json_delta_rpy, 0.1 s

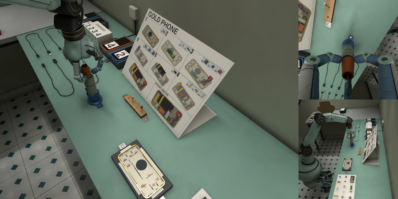R 531 2 135, 0 0 -100, -68 73 0, 33, tips 0 -25 133, 22 12 132, -21 12 133. Base. Camera 123 -350 561, 64 19 -75, 29 -96 1

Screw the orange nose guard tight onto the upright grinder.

{"arm": {"rotation": {"roll": 0.1, "pitch": -0.2, "yaw": 11.2}, "grip": 0.24}}
